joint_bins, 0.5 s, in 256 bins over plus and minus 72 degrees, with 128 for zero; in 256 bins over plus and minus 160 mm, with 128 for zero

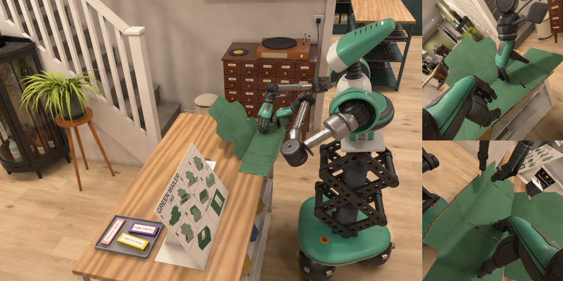R joints 41 47 -39 109 76 -78 -39, 450 -141 822, -2 -9 -100, 18 98 -9, 96, tips 15 -11 123, 21 102 125, 4 104 125, -12 105 121, -28 102 103. L joints 65 29 -74 138 25 -103 73, 364 -18 908, 8 -1 -100, -96 26 -8, 21, tips 15 -26 124, 20 -62 125, 4 -62 124, -12 -61 122, -27 -61 109. Torso joints 220. Base. Camera 248 1603 1884, 25 -80 -55, -96 -26 -6

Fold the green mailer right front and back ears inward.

128 128 128 128 128 128 128 255 128 128 128 128 128 128 128 128 128 128 128 128 128 128 128 133 146 142 120 164 160 83 225 128 147 129 128 105 128 128 102 129 128 103 128 128 105 126 128 128 128 128
